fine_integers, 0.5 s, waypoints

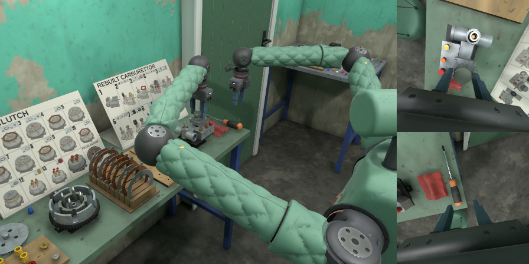R 732 -369 972, 0 0 -100, -2 -100 0, 46. L 802 -155 972, 0 0 -100, 100 0 0, 46. Base. Camera 49 835 1626, 52 -68 -52, -79 -61 2
73230,-36856,97198,31403,-245,14,4580,80238,-15478,97218,-22174,-22181,29,4596,0,0,0

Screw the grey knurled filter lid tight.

73217,-36859,97211,31406,-245,18,4580,80223,-15524,97192,-7186,-30556,40,4596,3,0,3
